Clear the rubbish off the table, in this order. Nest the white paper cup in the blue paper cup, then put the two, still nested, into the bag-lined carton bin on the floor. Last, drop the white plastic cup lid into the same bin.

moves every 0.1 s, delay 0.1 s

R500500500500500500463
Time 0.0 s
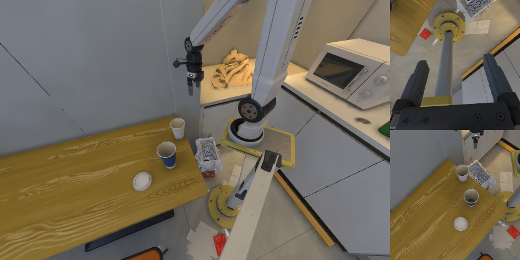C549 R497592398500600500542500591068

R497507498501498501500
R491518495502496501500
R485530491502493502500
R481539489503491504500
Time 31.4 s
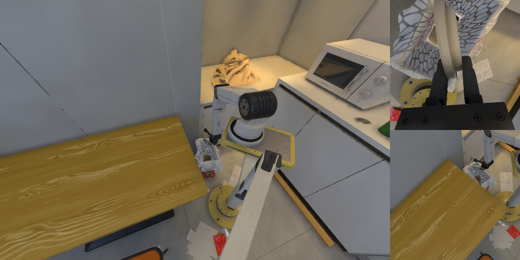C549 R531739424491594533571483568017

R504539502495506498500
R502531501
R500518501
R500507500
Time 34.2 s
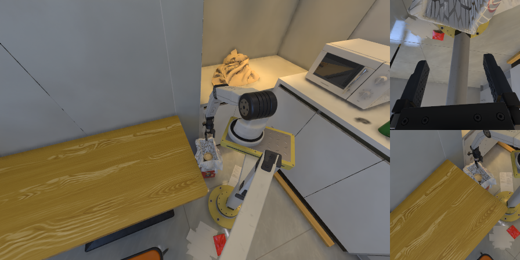C549 R530726427510590458584516552068

R500501500500500500500
hold
R500500500
hold
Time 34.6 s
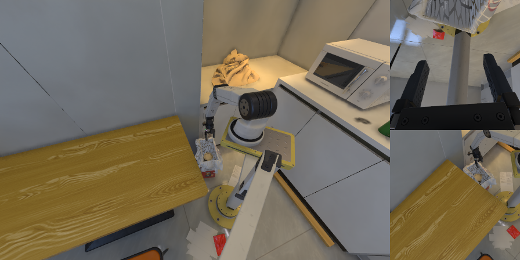C549 R530726427510590457584516552068

hold
hold
hold
hold
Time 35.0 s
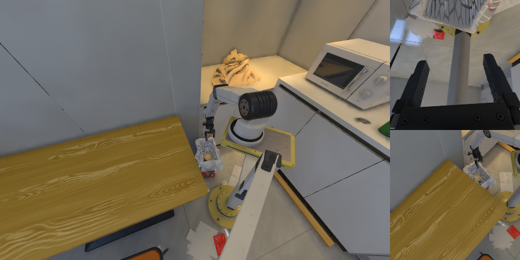C549 R530726427510590457584516552068

hold
hold
hold
hold
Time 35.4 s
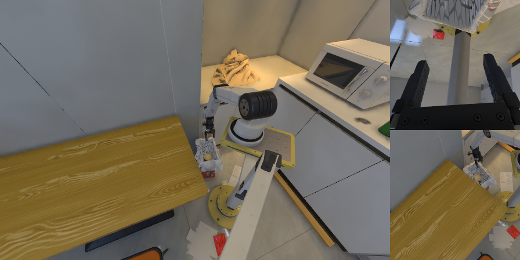C549 R530726427510590457584516552068

done
